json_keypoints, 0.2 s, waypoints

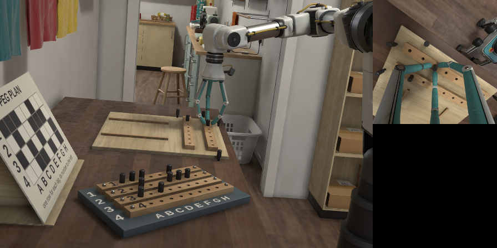R 411 -496 44, 0 1 -100, -12 99 1, 20, tips 0 -16 199, 14 8 200, -15 9 199. Base. Camera 471 1026 453, 1 -96 -27, -100 -3 9
{"arm": {"points": [411.9, -496.8, 164.2, 413.8, -516.3, 44.1, 408.9, -476.1, 44.3], "thumb": [0.0, -16.3, 199.1], "index": [14.4, 8.3, 199.6], "middle": [-14.7, 8.6, 199.4]}, "base": [0.0, 0.0, 0.000]}

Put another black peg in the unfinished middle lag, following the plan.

{"arm": {"points": [411.7, -496.3, 163.5, 413.6, -515.6, 43.4, 408.8, -476.0, 43.6], "thumb": [0.0, -15.4, 199.1], "index": [12.9, 7.8, 199.6], "middle": [-13.7, 8.2, 199.4]}, "base": [0.1, -0.2, 0.000]}
